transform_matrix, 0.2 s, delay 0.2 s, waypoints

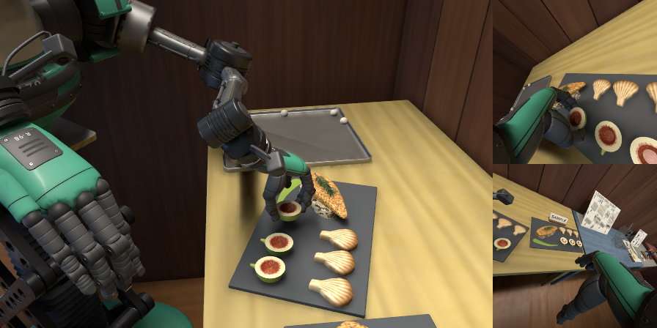R 466 -183 226, 0 0 -100, 100 0 0, 96, tips 15 -12 123, 21 106 124, 4 106 125, -13 107 122, -28 104 102. L 513 171 55, 0 1 -100, -45 -89 -1, 37, tips 15 -21 124, 23 -73 125, 7 -73 125, -10 -42 56, -22 -41 51. Base. Camera 773 -359 504, -47 72 -51, 85 52 -4
right matrix: 0.001 1.000 -0.001 0.466 1.000 -0.001 0.000 -0.183 0.000 -0.001 -1.000 0.226; gripper: 0.096; thumb: 0.015 -0.012 0.123; index: 0.021 0.106 0.124; middle: 0.004 0.106 0.125; ring: -0.013 0.107 0.122; little: -0.028 0.104 0.102
left matrix: 0.894 -0.448 -0.003 0.513 -0.448 -0.894 0.011 0.171 -0.008 -0.008 -1.000 0.055; gripper: 0.037; thumb: 0.015 -0.021 0.124; index: 0.023 -0.073 0.125; middle: 0.007 -0.073 0.125; ring: -0.010 -0.042 0.056; little: -0.022 -0.041 0.051
base: 0.000 0.000 0.000

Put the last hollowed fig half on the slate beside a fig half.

right matrix: 0.001 1.000 -0.001 0.465 1.000 -0.001 0.000 -0.182 0.000 -0.001 -1.000 0.226
left matrix: 0.892 -0.451 -0.003 0.513 -0.451 -0.892 0.007 0.172 -0.006 -0.005 -1.000 0.050; gripper: 0.023; thumb: 0.016 -0.032 0.122; index: 0.023 -0.068 0.124; middle: 0.006 -0.068 0.124; ring: -0.010 -0.043 0.056; little: -0.021 -0.040 0.052
